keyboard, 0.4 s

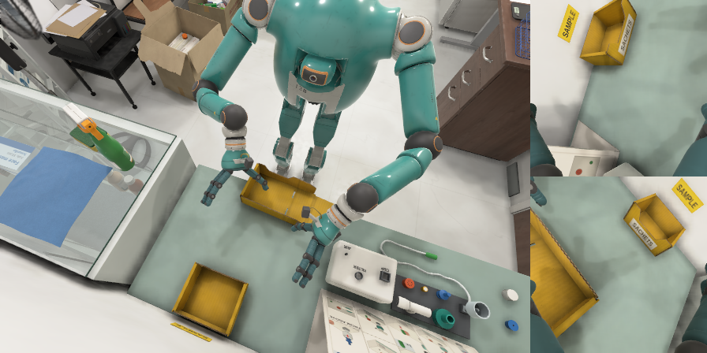R -75 694 272, 3 63 -78, -80 -45 -40, 126, tips 0 -102 126, 12 101 130, -12 102 129. L 80 693 112, -66 59 -46, 4 65 76, 126, tips 0 102 126, 12 -102 129, -12 -102 129. Base. Camera 1651, 1 90 44, 100 -1 0

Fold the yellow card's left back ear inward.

R> d24 f37 s14 q7 j4 L> d2 f19 s2
